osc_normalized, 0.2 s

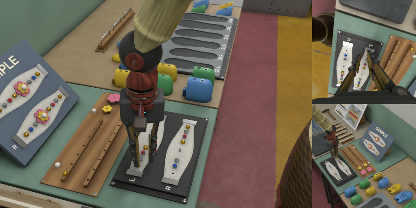R 521 -7 67, 0 0 -100, 96 26 0, 21. Camera 362 523 651, 19 -77 -62, -97 -23 0

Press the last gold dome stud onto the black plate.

[0.278, 0.095, 0.002, 0.000, 0.000, 0.000, 0.68]
